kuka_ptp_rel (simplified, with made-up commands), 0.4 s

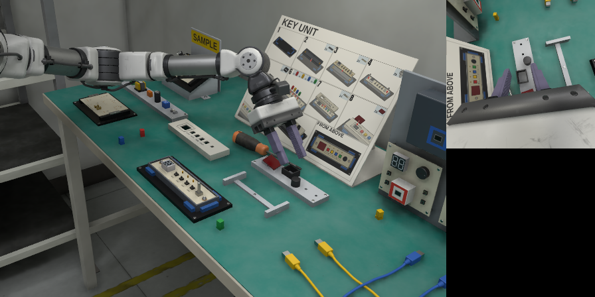R joints -30 67 79 89 88 66 40, 779 -282 62, -1 -67 -75, -100 1 0, 42. Torso joints 640. Base. Camera 101 -936 602, 52 70 -49, 81 -59 2

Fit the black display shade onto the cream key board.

PTP_REL {A1 -0.27, A2 -1.46, A3 1.08, A4 -1.04, A5 0.93, A6 -1.19, A7 1.24}
